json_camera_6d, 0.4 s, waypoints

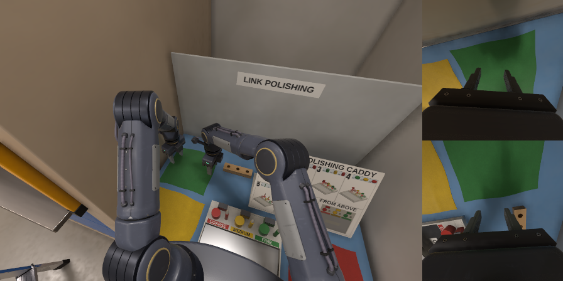R 6 128 812, 0 69 72, 41 -66 63, 52. L -177 85 880, 0 69 73, 59 -59 56, 52. Base. Camera 786, 0 -69 -73
{"right": {"position": [0.006, 0.128, 0.812], "rotation": [-0.913, -0.297, 0.280, 0.408, -0.660, 0.631], "gripper": 0.052}, "left": {"position": [-0.177, 0.085, 0.880], "rotation": [-0.810, -0.425, 0.405, 0.587, -0.589, 0.556], "gripper": 0.052}, "base": [0.000, 0.000, 0.000]}

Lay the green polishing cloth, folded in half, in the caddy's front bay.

{"right": {"position": [-0.021, 0.142, 0.879], "rotation": [-0.952, -0.222, 0.213, 0.307, -0.691, 0.654], "gripper": 0.052}, "left": {"position": [-0.199, 0.102, 0.920], "rotation": [-0.951, -0.223, 0.216, 0.310, -0.694, 0.650], "gripper": 0.052}, "base": [0.000, 0.000, 0.000]}
